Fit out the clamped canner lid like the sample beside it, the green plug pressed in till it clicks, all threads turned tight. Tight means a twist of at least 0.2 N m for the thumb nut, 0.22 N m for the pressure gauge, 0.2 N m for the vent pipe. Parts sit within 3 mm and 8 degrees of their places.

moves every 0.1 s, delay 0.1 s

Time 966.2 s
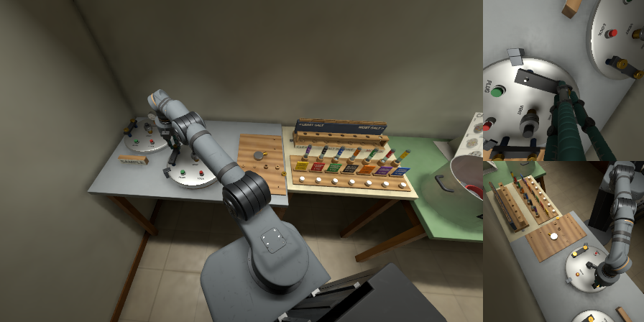C552 R412687420490599514423483562025e457610365 E472551

R500500500494558509500
R500500500494558509500
R500500500493557509500
R500500500493557509500
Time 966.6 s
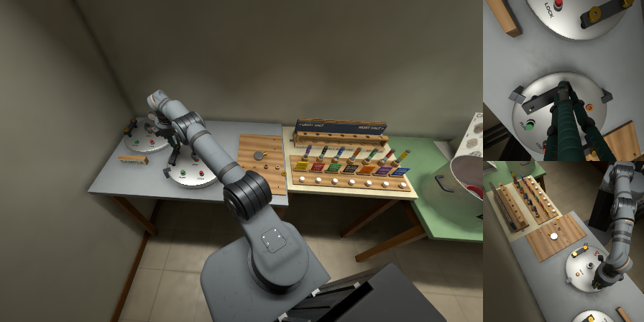C552 R412687419490599514498486599025e457609364 E472551

R500500500493558509500e503502501
R500500500493558510500
R500500500494558510500
R500500500494557509500
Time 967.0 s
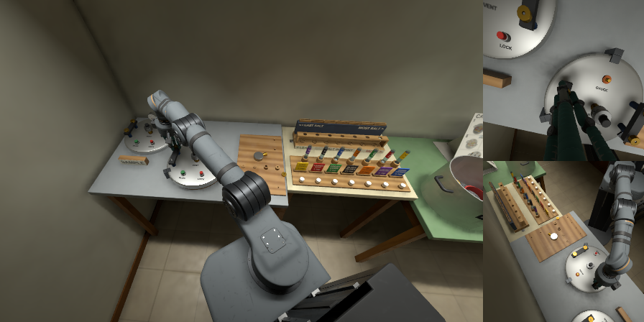C552 R412688420490599514574498567025e457610364 E472551

R500500500494558509500
R500501500493558509500e502501501
R500501500493558509500
R500501500493558509500
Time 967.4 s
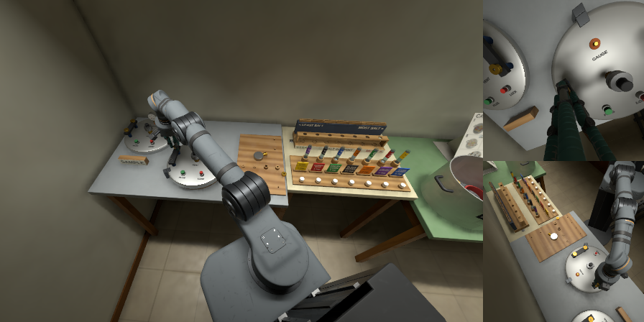C552 R412687420489599513599512488025e457609364 E472551

R500501499494558508500
R501501499494557508500
R501500499493558509500
R501500499493558509500
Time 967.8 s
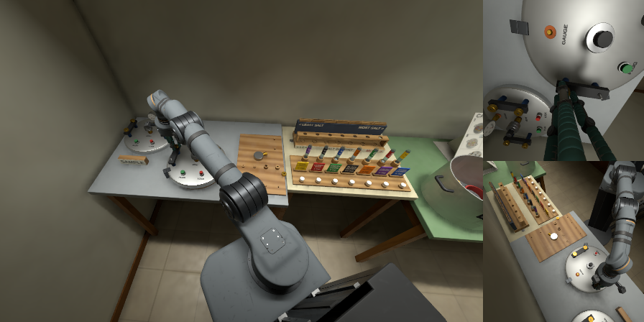C552 R412687420490598514563517424025e456608364 E472551

R500501499493558509500
R500501499493558508500
R500501499493558509500e500500500
R500501499494557509500
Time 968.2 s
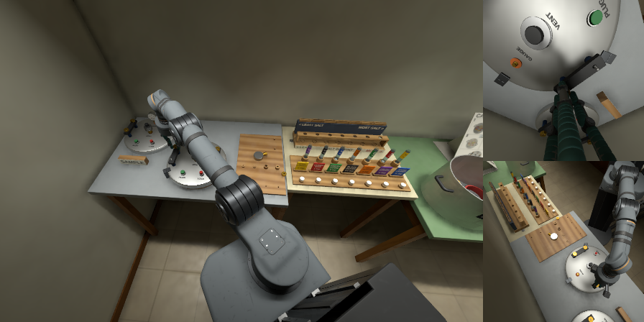C552 R412687420490599514481512402025e455609363 E472551

R500500499494557509500
R500500499493554508500
R500500499495535505500
hold
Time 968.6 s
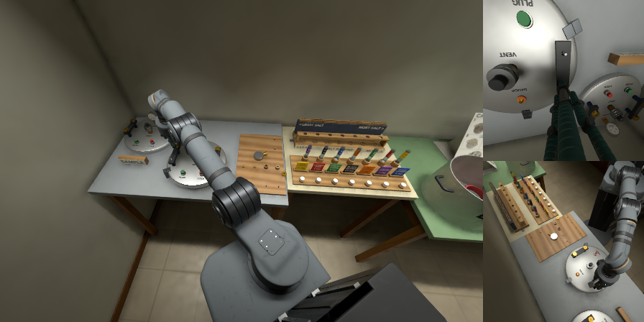C552 R412687420490599513415499447025e455609362 E472551

hold
R500500499500500501500
hold
hold
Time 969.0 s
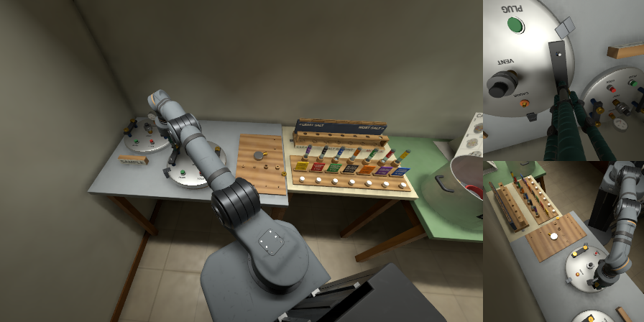C552 R412687420490599514414498449025e454609362 E472551

R500500499500499500517
hold
hold
R500499500500500501500
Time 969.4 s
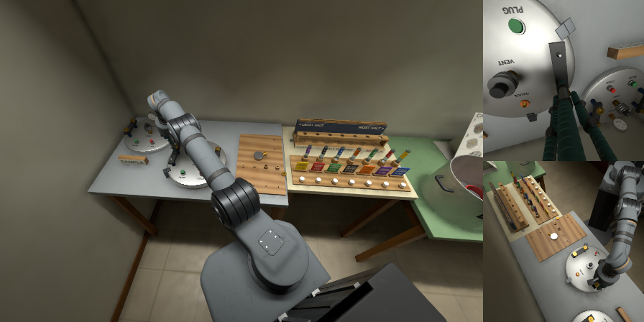C552 R412687420490599514414498448035e454609362 E472551

hold
hold
R499500501500496499500
R499500501503476496500
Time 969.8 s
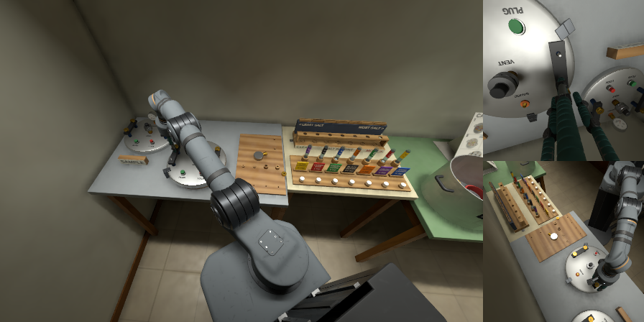C552 R412687420489599513416498447042e454609362 E472551

R500501501505455494500
R501501500506444493500
R502501501506443492500
R501501502506443492500
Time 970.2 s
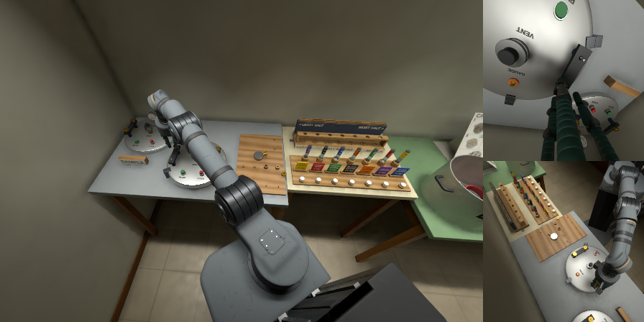C552 R412687420490599513474510404042e455607363 E472551

R499500501506442492500
R500500499506442492500
R500500500506443493500
R500500500506443493500
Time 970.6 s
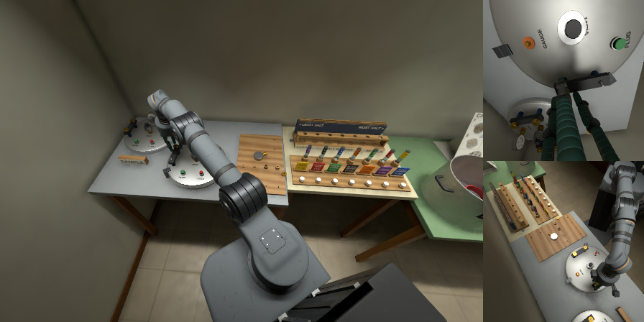C552 R412687420489599514557517419042e457608364 E472551

R500500500506442492500
R499500500506442492500
R500501500506442492500
R501501500506442492500
